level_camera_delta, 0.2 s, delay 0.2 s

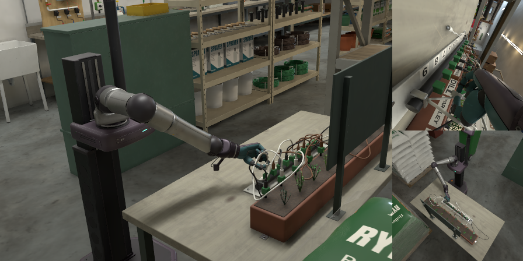R 242 753 1430, 76 40 -51, 56 0 83, 0, tips 18 36 106, 20 58 108, 7 45 63, -10 43 56, -23 42 51. Base. Camera 845, -2 38 93, 100 6 0

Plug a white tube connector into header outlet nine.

R501502501493499491499t501508496i501492496m500500501r500500500l500500500 B500500500
